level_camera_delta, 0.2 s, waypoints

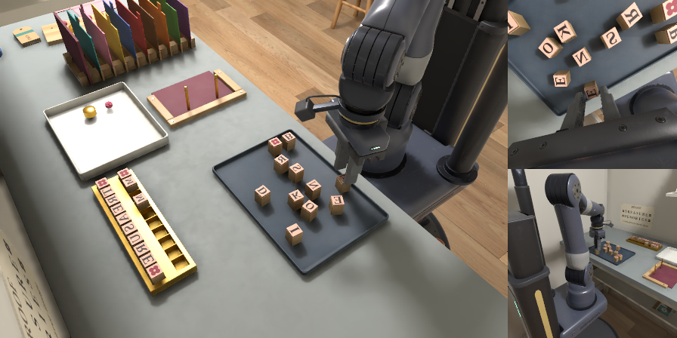R 161 539 494, 0 100 0, -33 0 94, 26. Base. Camera 1390, 0 74 68, 100 0 0

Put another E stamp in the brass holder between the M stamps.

R502500499500499500500 B500500500
